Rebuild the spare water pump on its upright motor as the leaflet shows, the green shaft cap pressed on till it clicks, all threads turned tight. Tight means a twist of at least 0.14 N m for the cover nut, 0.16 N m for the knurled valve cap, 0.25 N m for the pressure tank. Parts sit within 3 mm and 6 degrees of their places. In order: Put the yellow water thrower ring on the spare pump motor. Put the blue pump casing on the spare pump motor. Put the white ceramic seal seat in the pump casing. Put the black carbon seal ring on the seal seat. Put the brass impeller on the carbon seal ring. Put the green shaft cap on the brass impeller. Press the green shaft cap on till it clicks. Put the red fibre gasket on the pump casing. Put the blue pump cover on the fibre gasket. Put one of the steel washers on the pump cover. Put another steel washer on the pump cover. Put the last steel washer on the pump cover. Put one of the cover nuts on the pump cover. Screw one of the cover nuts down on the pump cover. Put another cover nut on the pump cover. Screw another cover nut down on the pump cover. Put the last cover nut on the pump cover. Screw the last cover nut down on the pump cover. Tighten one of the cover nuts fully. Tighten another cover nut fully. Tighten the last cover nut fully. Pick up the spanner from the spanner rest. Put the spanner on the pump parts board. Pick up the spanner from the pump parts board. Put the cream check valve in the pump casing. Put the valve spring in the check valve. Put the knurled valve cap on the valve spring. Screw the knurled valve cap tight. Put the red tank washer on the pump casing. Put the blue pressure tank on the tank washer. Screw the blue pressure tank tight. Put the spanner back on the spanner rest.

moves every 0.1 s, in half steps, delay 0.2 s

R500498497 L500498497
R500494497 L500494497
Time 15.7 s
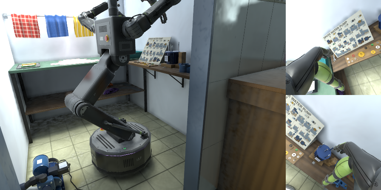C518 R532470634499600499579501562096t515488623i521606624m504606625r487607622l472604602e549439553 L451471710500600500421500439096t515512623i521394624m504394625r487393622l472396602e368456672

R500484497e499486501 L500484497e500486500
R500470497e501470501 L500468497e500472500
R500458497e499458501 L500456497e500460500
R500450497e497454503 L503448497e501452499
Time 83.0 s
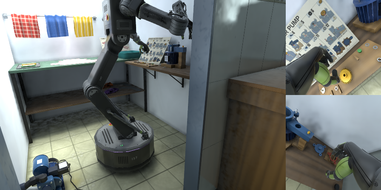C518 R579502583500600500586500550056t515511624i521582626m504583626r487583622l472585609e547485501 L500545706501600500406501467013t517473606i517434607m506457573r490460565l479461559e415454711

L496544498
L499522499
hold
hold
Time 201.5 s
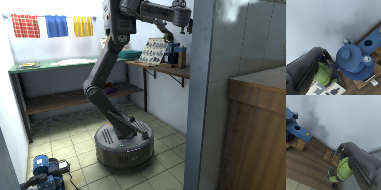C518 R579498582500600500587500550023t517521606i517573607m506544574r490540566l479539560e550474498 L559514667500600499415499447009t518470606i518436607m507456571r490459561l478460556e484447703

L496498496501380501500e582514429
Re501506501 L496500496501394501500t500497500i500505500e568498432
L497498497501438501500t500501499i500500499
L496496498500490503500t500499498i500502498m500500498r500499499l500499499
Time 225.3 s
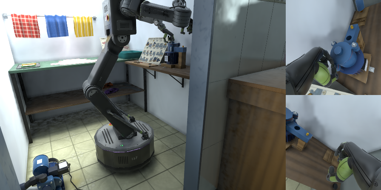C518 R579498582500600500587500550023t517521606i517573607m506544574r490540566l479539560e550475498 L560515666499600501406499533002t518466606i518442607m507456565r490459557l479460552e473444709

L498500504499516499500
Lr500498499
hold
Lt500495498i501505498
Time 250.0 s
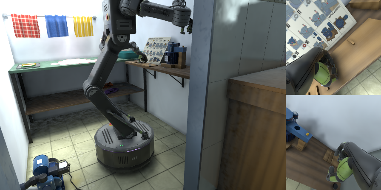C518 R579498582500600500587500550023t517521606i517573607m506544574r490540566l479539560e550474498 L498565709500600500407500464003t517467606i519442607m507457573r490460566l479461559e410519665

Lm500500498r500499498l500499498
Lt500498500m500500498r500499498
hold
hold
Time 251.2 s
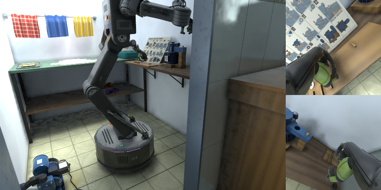C518 R579498582500600500587500550023t517521606i517573607m506544574r490540566l479539560e550474498 L498560709500600500407500464002t518466606i518442608m507457569r490459562l479460556e409518666

L500478500
L503454497
L514436495500498500500
L528426489500496500500
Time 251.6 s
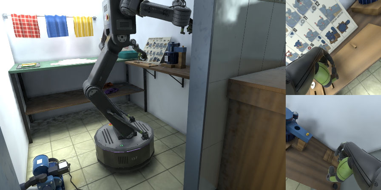C518 R579498583500600500587500550023t517521606i517573607m506544574r490540566l479539560e550474498 L499554709500600500407500464002t518466606i518442608m507457569r490459562l478460556e409518668

L543410483500492500500
L554398476500490500500
L563392465500490500500
L565398450500490500500e601500541
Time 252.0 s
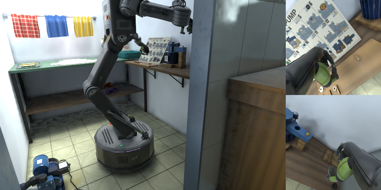C518 R579498582500600500587500550023t517521606i517573607m506544574r490540566l479539560e550474498 L507538705500600500409500459002t518466606i518442608m507457569r490459562l478460556e418518675

L566410430500490500500e613502528
L567426413500492500500e618502515
L566440403500494500500e620498500
L564450397500494500500
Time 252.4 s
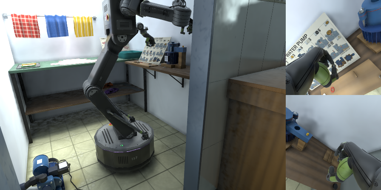C518 R579498583500600500587500550023t517521606i517573607m506544574r490540566l479539560e550475498 L522519692500600500412500453002t518466606i518442608m507457569r490459562l478460556e441518682

L559454401500494500500
L558458408500494500500e600466507
L556460412499494499500e584418561
L553464415497494500500e583384581
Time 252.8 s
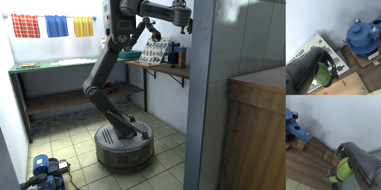C518 R580498582500600500587500550023t517521606i517573607m506544574r490540566l479539560e550474498 L535509670500600501414500449002t518466606i518442608m507457569r490459562l478460556e465515680

L551470422499494501500e586388552
L553482431499494501500e580424506
L557496438497496500500e568458480
L558510445e555470475
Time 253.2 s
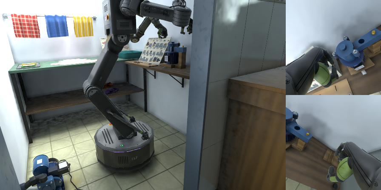C518 R579498582500600500587500550023t517521606i517573607m506544574r490540566l479539560e550474498 L547503653500600501416500445002t518466606i518442608m507457569r490459562l478460556e484493690

L553516458499498499500e544482471
L541516471e530494473
L527514482
L510506491
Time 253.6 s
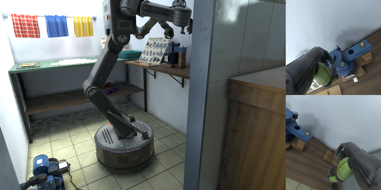C518 R580498582500600500587500550023t517521606i517573607m506544574r490540566l479539560e550474498 L560507643499600500417500444002t518466606i518442608m507457569r490459562l478460556e493489684

hold
hold
hold
hold
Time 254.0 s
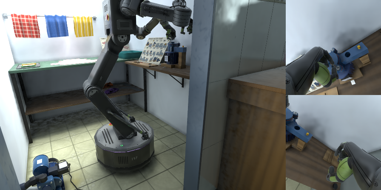C518 R579498582500600500587500550023t517521606i517573607m506544574r490540566l479539560e550474498 L560507642500600500417500444002t518466606i518442608m507457569r490459562l478460556e494490682

hold
L497498503500498500500
L496498504
hold
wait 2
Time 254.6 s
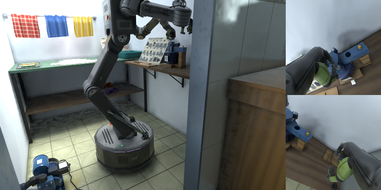C518 R580498582500600500587500550023t517521606i517573607m506544574r490540566l479539560e550474498 L560507643500600500418500443002t518466606i518442608m507457569r490459562l478460556e494490683

L499506501
L500512503
L498516504
L497514503
L497508500
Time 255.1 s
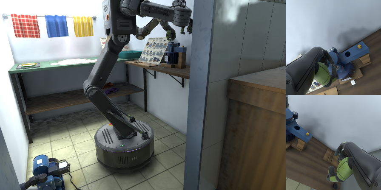C518 R580498582500600500587500550023t517521606i517573607m506544574r490540566l479539560e550474498 L561510643500600500418500443002t518466606i518442608m507457569r490459562l478460556e493491683

hold
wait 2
L499496499
L497496497
L497496497
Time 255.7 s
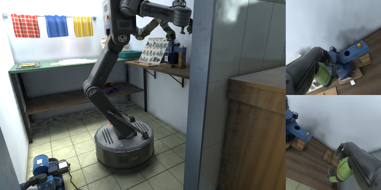C518 R580498582500600500587500550023t517521606i517573607m506544574r490540566l479539560e550474498 L560511643500600500418500443002t518466606i518442608m507457569r490459562l478460556e493492682

hold
hold
hold
L499502501
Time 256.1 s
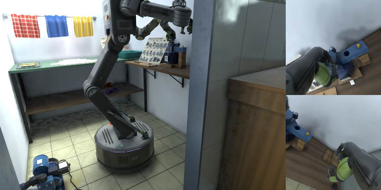C518 R580498582500600500587500550023t517521606i517573607m506544574r490540566l479539560e550474498 L561511642500600500418500443002t518466606i518442608m507457569r490459562l478460556e493491682

L499506501
L499510501
L499510501
L496506501
L496502501t499499500
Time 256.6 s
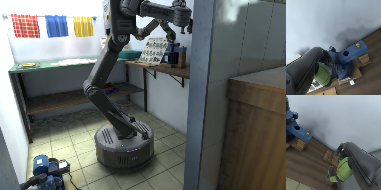C518 R579498582500600500587500550023t517521606i517573607m506544574r490540566l479539560e550474498 L561513642500600500418500443002t518466606i518442608m507457569r490459562l478460556e493492682

hold
hold
L497502503500530500500t500498499i501503498r500500499
L497502503500560500500i501504498m500499498l500500499
L496502504500570500500r500500498l500500498
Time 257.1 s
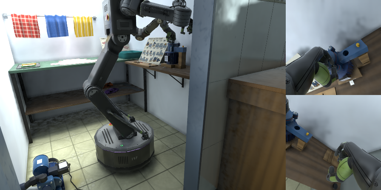C518 R580498582500600500587500550023t517521606i517573607m506544574r490540566l479539560e550474498 L561513642500600500416500445002t517466606i518442608m507457569r490459562l478460556e491492684

L496502504499572501500t500498500e461484546
L497504503497572500500m500500499
L496504504499572499500r499499499
L494502503499572499500i500503499
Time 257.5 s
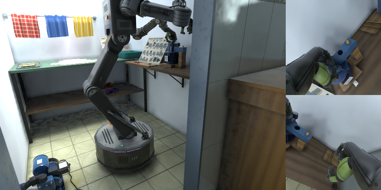C518 R579498582500600500587500550023t517521606i517573607m506544574r490540566l479539560e550475498 L561513642500600500400500494002t518466606i519442607m507456567r490459560l478460554e483489693

L494502503499568501500
L496502504499544501500
L496502504499516499500
hold
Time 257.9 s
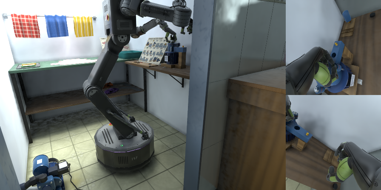C518 R580498582500600500587500550023t517521606i517573607m506544574r490540566l479539560e550474498 L561513642500600500410500543002t518466606i518441607m507456567r490458559l478460554e481486697

hold
L497502503501530501500
L497502503501560501500
L497502503499572501500
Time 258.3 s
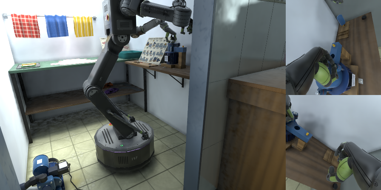C518 R579498582500600500587500550023t517521606i517573607m506544574r490540566l479539560e550474498 L561513642501600500411501546002t518465606i518441608m507456567r490458559l478460554e480486697

L497502503497572500500
L497502503499572499500
L499502501500572500500
L499502501500572500500
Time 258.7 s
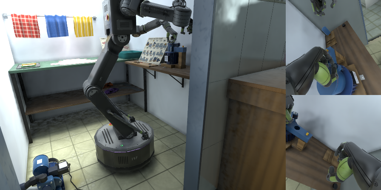C518 R580498582500600500587500550023t517521606i517573607m506544574r490540566l479539560e550474498 L561513642500600500445500584002t518465606i518441608m507456567r490458559l478460554e485484695

L497500503500568500500
L498500504500544500500
L498500504
hold
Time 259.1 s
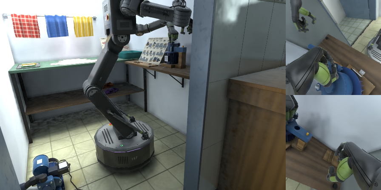C518 R580498582500600500587500550023t517521606i517573607m506544574r490540566l479539560e550474498 L561513642500600500491500600002t518466606i518441608m507456567r490458559l478460554e494481689

hold
L499502501500504500500t500499500i501502499
L499502501500498500500t500501500i500501500
L498504504500456500500t500502500i500498500
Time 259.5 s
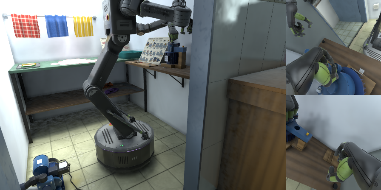C518 R579498582500600500587500550023t517521606i517573607m506544574r490540566l479539560e550474498 L561513642500600500494500600002t518466606i518441608m507456567r490458559l478460554e494481688

L497504505501410501500t500505501i499495500e438516545
L494500503500390500500t500504500e435518542
L493496501500390497500t500502500e450540516
L494496500500392497500i500498500m500500501r500500501l500500501
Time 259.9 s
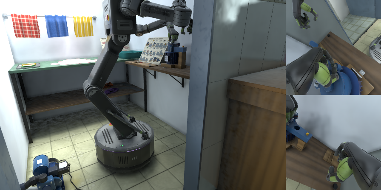C518 R580498582500600500587500550023t517521606i517573607m506544574r490540566l479539560e550474498 L561514643499600501454499589007t518469607i518438607m507456567r490458559l478460554e485484695

L497498500500392500500m500501504r500501503l500500502e487534488
L497496500501390499500m500501505r500501505l500500503
L496498498501386499500i500501501m499500506r500501505l501501505
L496498498501382499500t499495500i500504501r500501504
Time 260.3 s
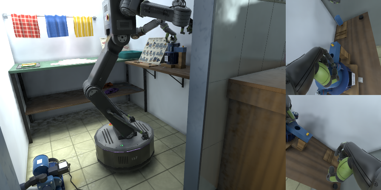C518 R579498582500600500587500550023t517521606i517573607m506544574r490540566l479539560e550474498 L561514643499600500404499529009t518470607i518436607m507457569r490459561l478460555e481491693

L496498498501382499500i500505500
L495496497503410500500i501505500m500500501
L496498498503456500500t500501499i500501499
L499500501501516501500t501499498i501503498m500500499r500500499l500500499
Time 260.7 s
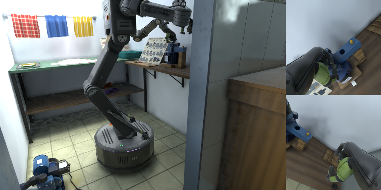C518 R579498582500600500587500550023t517521606i517573607m506544574r490540566l479539560e550474498 L560514643501600499414500449004t517467607i518439608m506456574r490460566l479461560e491496681

L500500503500574503500t501496497i501505497m500500497r500500497l501500497
L498498504500608503500t501494497i501506497
L497498503499618501500t500494497i501507497m500500497r500500497
L500498500497616500500t500493497m500500497r500500497l501500497
